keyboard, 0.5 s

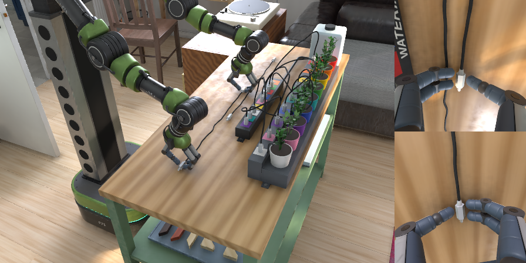R -99 823 899, 7 100 -4, 87 -8 -48, 19, tips 0 -19 129, 12 17 131, -12 18 130. L 146 823 1350, 7 100 -4, -88 8 47, 20, tips 0 19 129, 12 -18 131, -12 -18 131. Base. Camera 1627, -4 61 79, 100 6 0

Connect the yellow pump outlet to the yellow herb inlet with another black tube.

R> a1 f1 x15 thumb 0 7 0 index 0 -7 0 middle 0 -7 0 L> x15 thumb 0 -6 0 index 0 7 0 middle 0 6 0
